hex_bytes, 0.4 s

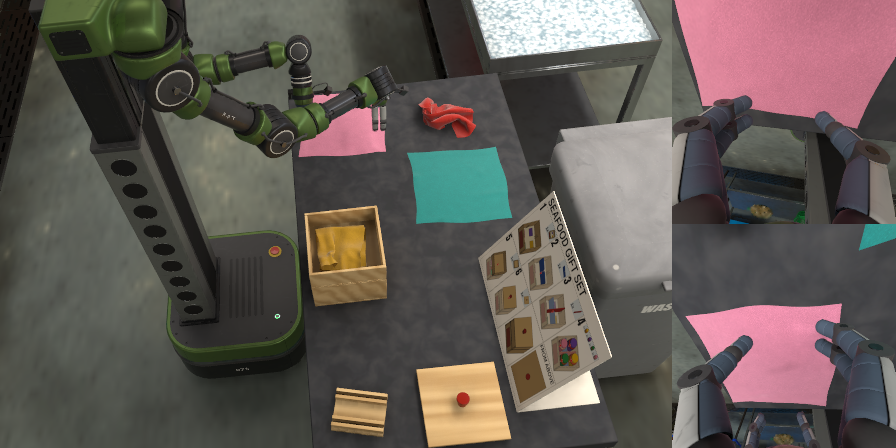R 25 1492 1446, -2 99 10, 3 10 -99, 70, tips 0 -44 146, 12 42 147, -12 42 147. L -190 1509 1468, -1 99 15, 2 15 -99, 70, tips 0 44 146, 12 -43 147, -12 -43 147. Base. Camera 1566, -5 81 58, 100 7 0

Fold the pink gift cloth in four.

80974A87880D8037FC7228008008008008008008008008008007FB80280080080071A800800800800800800800800800800800800
